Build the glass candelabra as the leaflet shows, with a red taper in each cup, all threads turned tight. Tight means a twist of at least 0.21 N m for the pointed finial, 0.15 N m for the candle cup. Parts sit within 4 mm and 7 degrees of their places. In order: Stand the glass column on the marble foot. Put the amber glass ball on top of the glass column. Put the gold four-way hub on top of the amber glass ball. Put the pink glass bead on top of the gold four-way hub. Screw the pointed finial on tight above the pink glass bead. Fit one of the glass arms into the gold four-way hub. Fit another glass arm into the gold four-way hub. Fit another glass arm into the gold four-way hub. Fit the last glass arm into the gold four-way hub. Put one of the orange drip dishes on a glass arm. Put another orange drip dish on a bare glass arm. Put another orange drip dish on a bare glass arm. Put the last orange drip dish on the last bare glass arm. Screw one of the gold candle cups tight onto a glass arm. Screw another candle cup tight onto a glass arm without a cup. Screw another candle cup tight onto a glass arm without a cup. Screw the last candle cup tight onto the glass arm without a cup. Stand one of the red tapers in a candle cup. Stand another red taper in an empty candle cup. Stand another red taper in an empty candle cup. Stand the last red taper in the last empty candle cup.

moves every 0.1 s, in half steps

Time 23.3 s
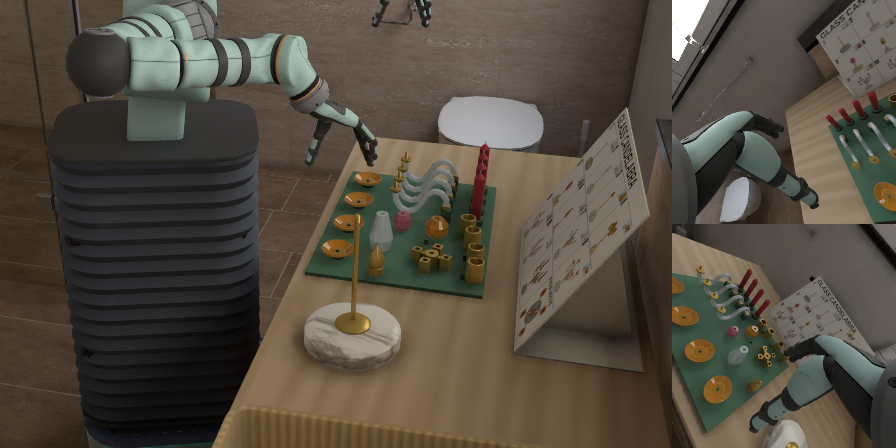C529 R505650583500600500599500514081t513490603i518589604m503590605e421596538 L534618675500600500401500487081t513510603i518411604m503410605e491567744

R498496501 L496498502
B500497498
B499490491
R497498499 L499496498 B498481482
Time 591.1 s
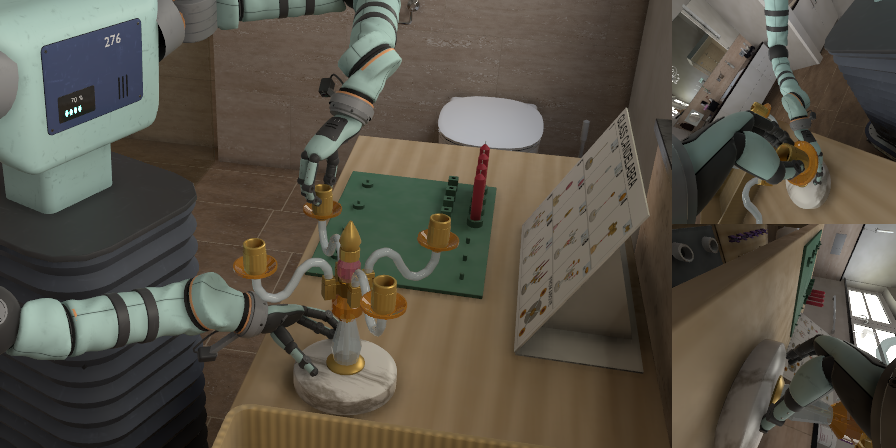C529 R499695509574558468545492589079t503494603i513587605m503584606e398651464 L497643535500600496564503577021t516478604i520446605m505444605e514588625

L500500500501550497500t497475491i498512496m500513495
L500498500501544497500e506506468
L499498498502538499500m500512495
L497500499500532500500t495476491
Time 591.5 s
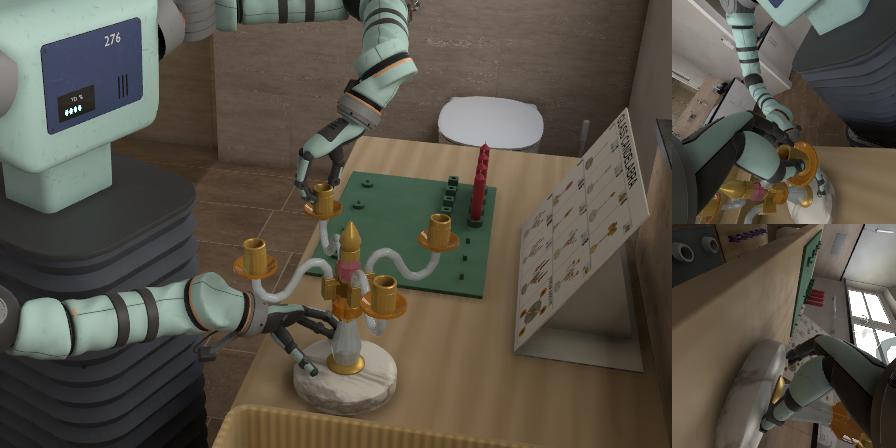C529 R499695509574558468545492589079t503494603i513587605m503584606e398651464 L497642536500600496585502552019t517478604i519447605m505444605e515590618

L499500498499524498500
L501500497501516497500
L500500496502510499500t493477491i500508497
hold
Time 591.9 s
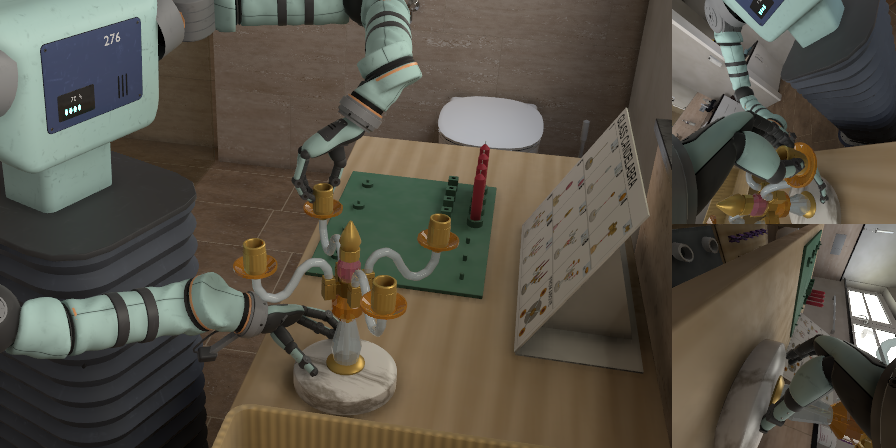C529 R499695509574558468545492589079t503494603i513587605m503584606e398651464 L497642536500600496592502540017t517476604i519449604m505444605e515591616

L500502496
hold
Lt492478492i498506498m500513495
hold
Lt491478491
hold
L499498498
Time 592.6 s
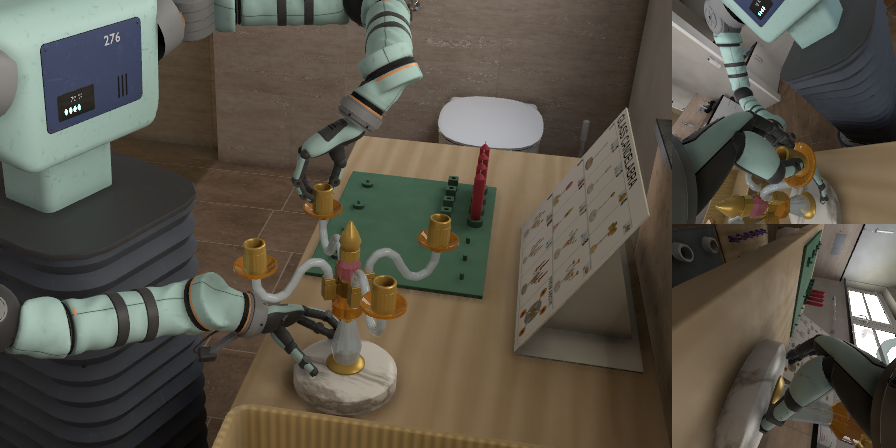C529 R499695509575558468545492589079t503494603i513587605m503584606e398650464 L497642536500600496592502540017t516476604i519449604m506444605e515591615

Lt490478491
hold
hold
hold
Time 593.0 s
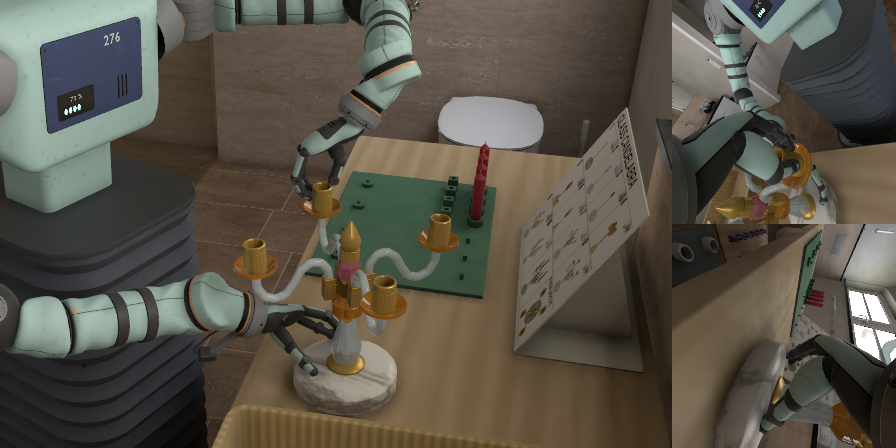C529 R499695509575558468545492589079t503494603i513587605m503584606e398650464 L497642537500600496592502539013t512474603i519453603m507443605e515591616

Lt495481493i500501500m498515494
hold
Lt497490497m499509497
Lt500499500m501501500
R498512496 Lt500501500i500499500m501500500
Lt499502500i500498500m500499500
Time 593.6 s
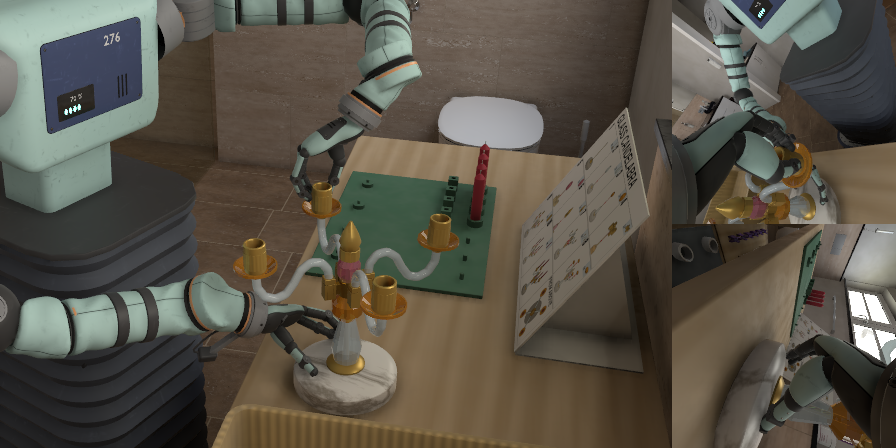C529 R499695509575558468545492589079t503494603i513587605m503584606e398651464 L497642537500600496592502539015t514475603i519453603m507441606e515591616

Lt498502500i500497500m500498500
Lt498502499i500497500m500498499
Lt498509500i500487501m500492499
Lt498513501i501481502m499492500
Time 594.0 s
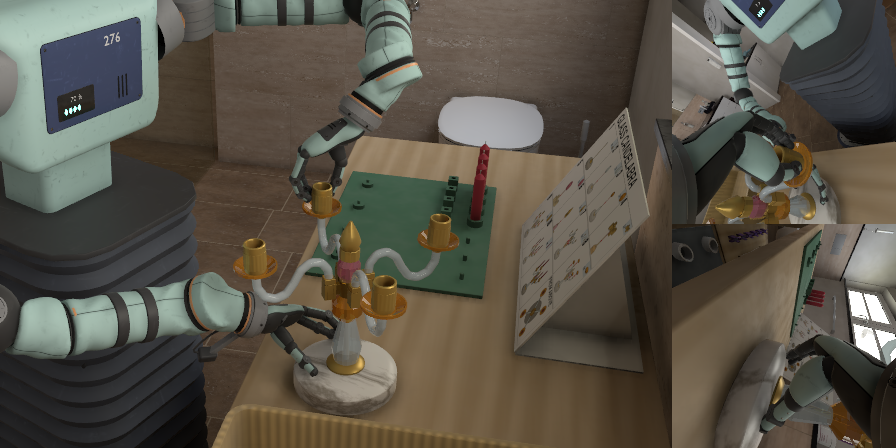C529 R499695509575558468545492589079t503494603i513587605m503584606e398651464 L497642536500600496592502539024t513479603i519447604m507438605e515591615

Lt499513501i500481501m499495500
R498510496 L499498498t500506501i500490501m499499500
Lt501501500i500499500
Lt501498500i500503500
hold
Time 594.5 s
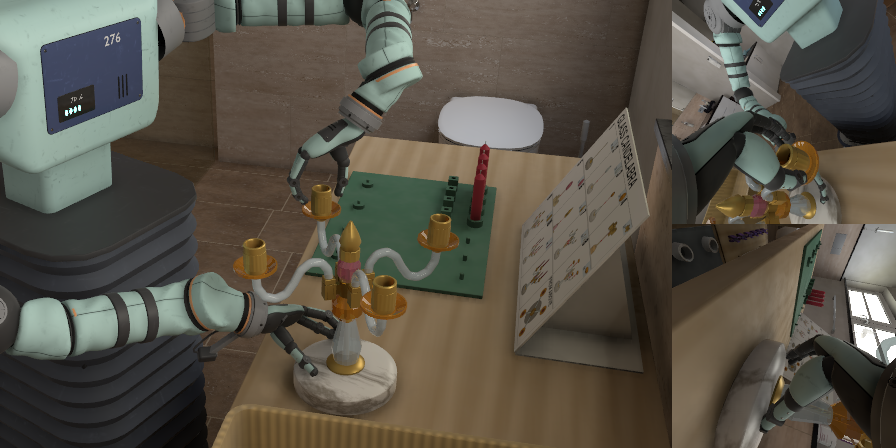C529 R499695509574558468545492589079t503494603i513587605m503584606e398651464 L497642536500600496592501539043t513489604i520433605m506433605e515591615

hold
L501500497500486500500t500501500i500499500
L503502496498468501500t500501500i500499500
L501502497499446503500
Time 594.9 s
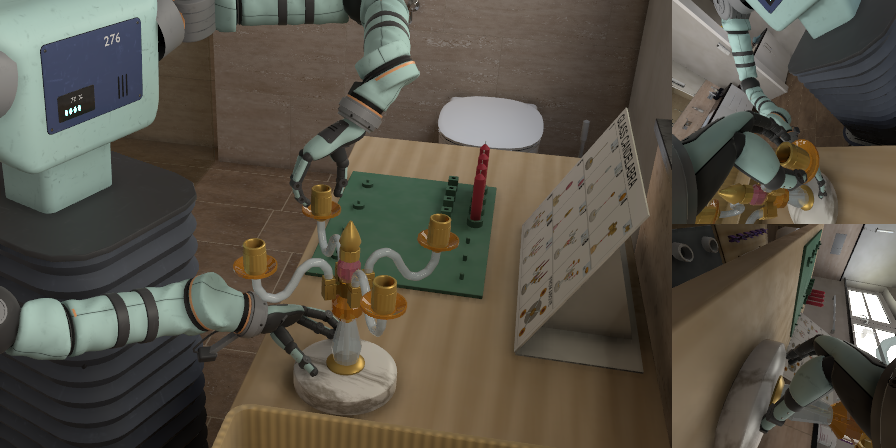C529 R499695509574558468545492589079t503494603i513587605m503584606e398651464 L497643535500600496584502555043t513489604i520433605m506433605e515591618

L499500498500428504500
L500498500499420503500m500499500
L500498500499418503500t500497500i500503500m500503500
L499498498499418503500t500495500i500505500m500505500
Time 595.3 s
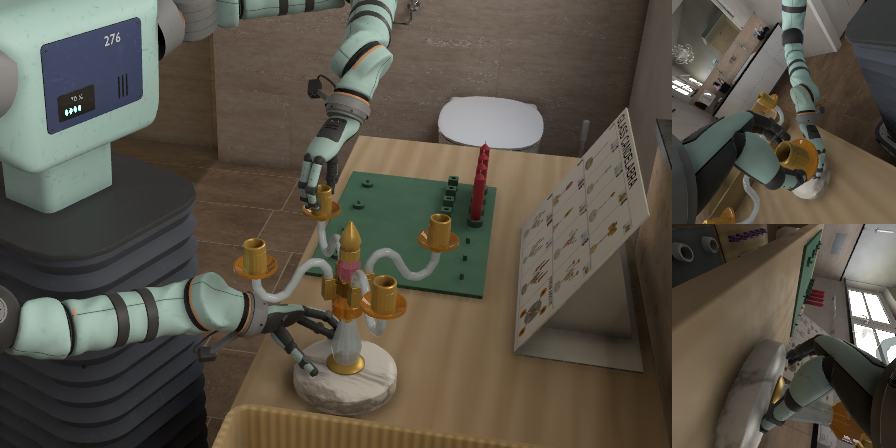C529 R499695509574558468545492589079t503494603i513587605m503584606e398651464 L497643535500600497537503593041t513488604i520434605m506434605e513586627

L499498498499422503500
L497496499499434503500t500496500i500505500m500505500
L497496499499450503500t500496500i500504500m500505500
L499498498498474501500i500504500m500505500e500492496
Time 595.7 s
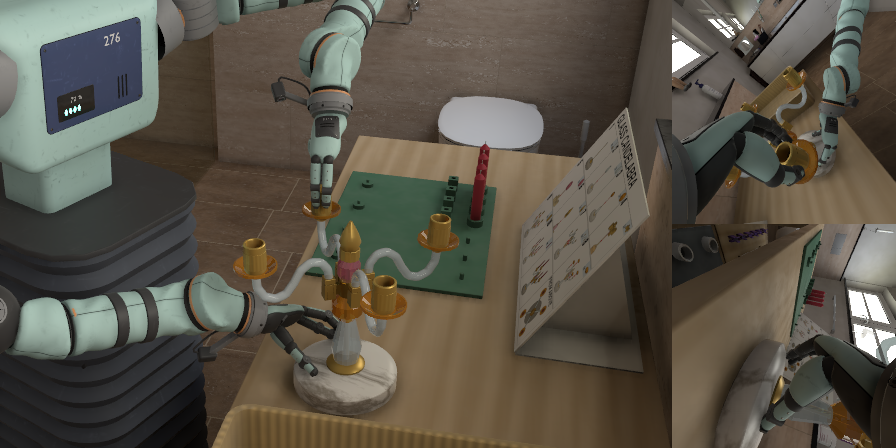C529 R499695509574558468545492589079t503494603i513587605m503584606e398651464 L497643535500600496494504600030t513483604i520440605m506441605e512582629

Lt500497500i500504500m500505500
Lt500497500i500504500m500505500
Lt500499500i500504500m500499500
L500498500t500501500i500504500
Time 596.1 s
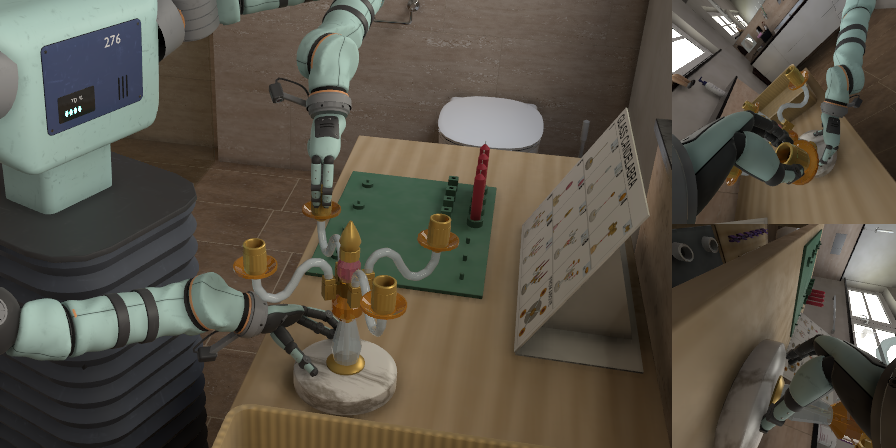C529 R499695509574558468545492589079t503494603i513587605m503584606e398651464 L497643535500600496493504600026t513482604i520444605m506442606e512581629

L500498500500504500500t500499500i501500500m500502499
L500498500502514499500t501490498i500503499m500507498
L500498500502526499500t501484496i499506498m499510497
L500498500499540498500t501487497m499508497
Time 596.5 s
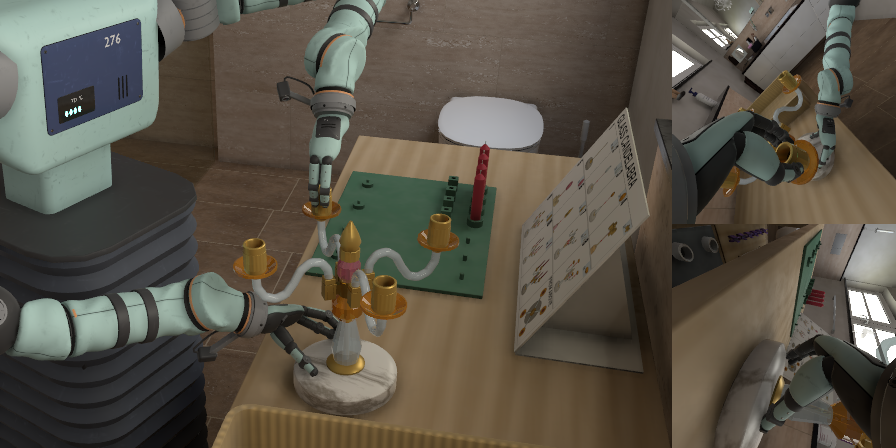C529 R499695509574558468545492589079t503494603i513587605m503584606e398651464 L497643535500600496508504600023t514480604i520444605m505444605e512581629

L498498501499552498500t500485496i499507498m499508497
L498498501501556497500t499483496i499509498m500509497
L500498500501556497500t498482495m500510497
L499498498499554498500t497483495
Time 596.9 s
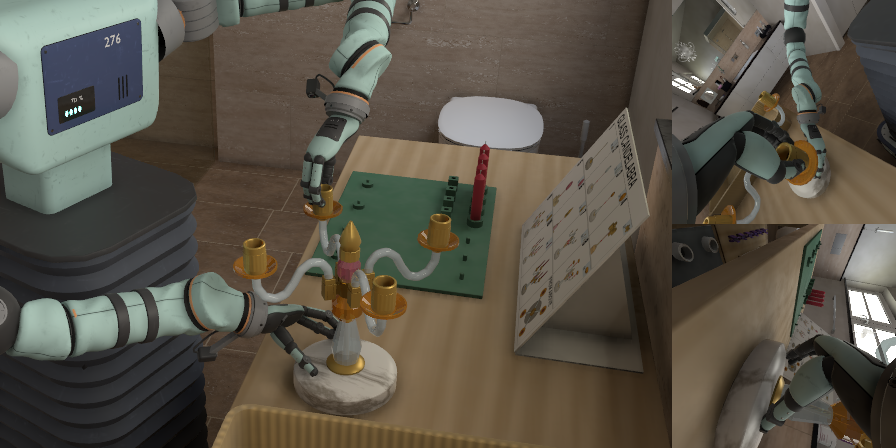C529 R499695509574558468545492589079t503494603i513587605m503584606e398651464 L497643535500600496547503588021t518478604i520445605m504444605e513583627

L497498499499552498500t495480494i499509497m501511496
L498500501501546497500t493478492i498510496m501512495
L499500498501540497500t494477491i499508497
L500500496500536500500t494477491i499505498m500513494
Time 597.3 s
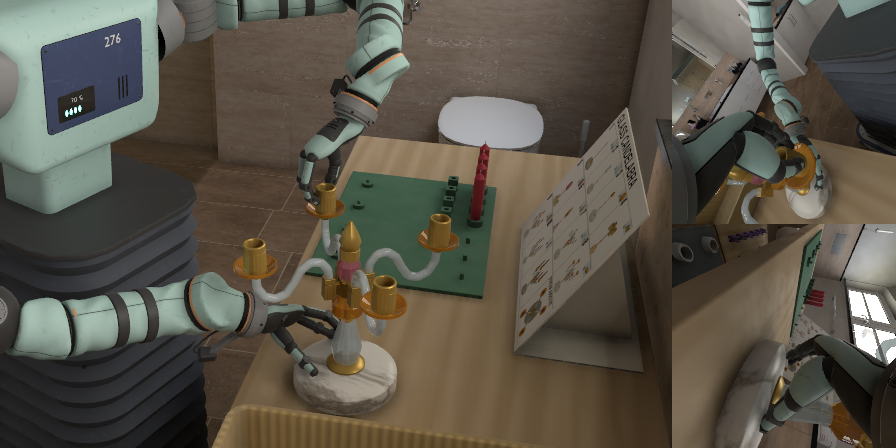C529 R499695509574558468545492589079t503494603i513587605m503584606e398651464 L497643536500600496574503568014t518475603i519451603m505445605e514588623

L500500496500530500500t493478492
L502500495501522497500
L502500495501516497500t491482493i500502500
hold
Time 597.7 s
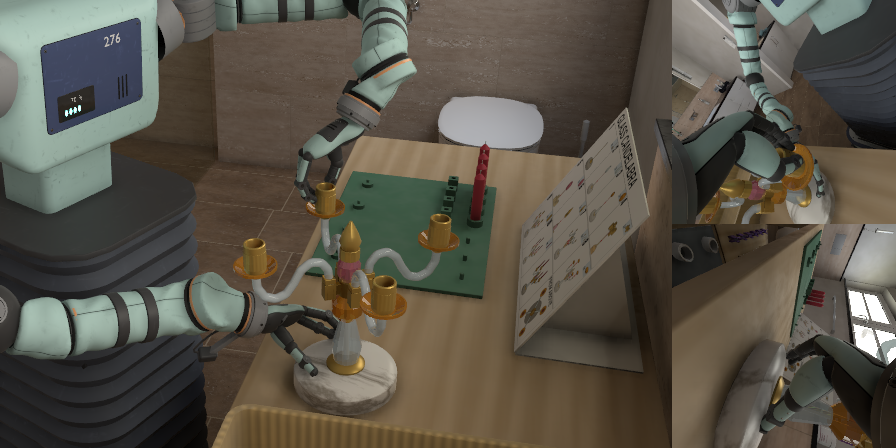C529 R499695509575558468545492589079t503493603i513587605m503584606e398651463 L497643536500600496583503556011t518472603i519453603m506446605e515590620

L503500492500502500500
Lt497479492i499506498m498515495
hold
hold
